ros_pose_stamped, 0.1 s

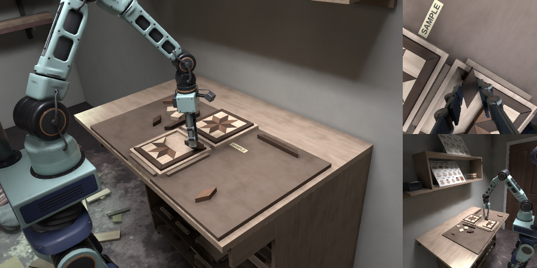R 471 -31 85, 0 -1 -100, -70 -71 1, 30. Base. Camera -132 -950 736, 49 71 -50, 78 -61 -10
pose: {position: {x: 0.4713, y: -0.0305, z: 0.0851}, orientation: {x: 0.925, y: -0.380, z: 0.001, w: 0.005}}
gripper: {position: 0.0301}
base: {forward: 0.0000, left: 0.0000, turn_left: 0.000}

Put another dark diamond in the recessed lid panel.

pose: {position: {x: 0.4410, y: 0.0023, z: 0.0831}, orientation: {x: 0.922, y: -0.388, z: -0.002, w: 0.002}}
gripper: {position: 0.0220}
base: {forward: 0.0001, left: 0.0002, turn_left: 0.000}
